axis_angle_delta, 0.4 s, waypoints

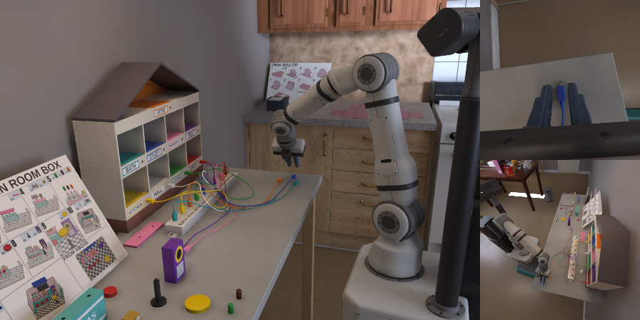R 459 -270 62, 1 -57 -82, -100 -4 1, 19. Base. Camera -14 1152 562, 42 -86 -31, -90 -43 -3

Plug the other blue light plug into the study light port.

position: 0.0 0.1 -4.5; rotation: 0.54 -0.46 -0.71 0.7
